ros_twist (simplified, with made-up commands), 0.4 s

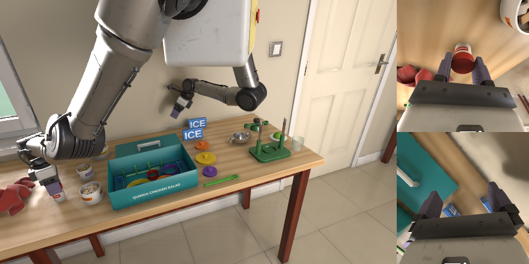R 306 -412 136, 53 -1 -85, 3 -100 3, 94. L 569 168 60, 0 0 -100, -78 63 0, 43. Base. Camera -118 588 568, 26 -85 -46, -96 -27 -5

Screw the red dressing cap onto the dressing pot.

right_twist: {linear: {x: 0.000, y: 0.000, z: 0.000}, angular: {x: 0.00, y: 0.00, z: 0.00}}
right_gripper: {position: 0.094}
left_twist: {linear: {x: 0.001, y: 0.000, z: -0.001}, angular: {x: 0.00, y: 0.00, z: -2.05}}
left_gripper: {position: 0.034}
cmd_vel: {linear: {x: 0.000, y: 0.000}, angular: {z: 0.000}}
